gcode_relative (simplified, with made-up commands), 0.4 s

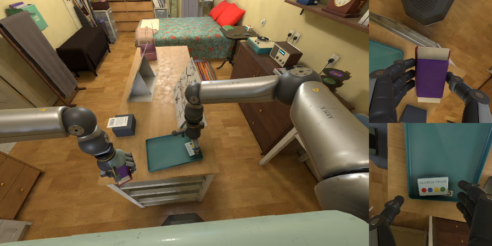R 500 -72 918, -1 1 -100, 95 31 -1, 101, tips 0 -60 145, 23 58 147, 0 58 147, -23 58 147. L 366 243 953, 0 1 -100, -43 90 1, 52, tips 0 35 145, 23 -35 147, 0 -35 147, -23 -35 147. Base. Head -5 50. Camera 129 -6 1534, 63 -5 -77, -8 -100 0

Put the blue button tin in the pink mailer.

T1 G91 G1 X12.0 Y-2.6 Z-61.6 A-0.2 B-0.2 C-1.8 S96.9
T1 M100 (thumb) 0.0 3.8 0.1
T1 M100 (index) 0.0 -1.3 0.0
T1 M100 (middle) 0.0 -1.4 0.0
T1 M100 (ring) 0.0 -1.4 0.0
T2 G91 G1 X0.0 Y0.0 Z0.0 A0.0 B0.0 C0.0 S37.5
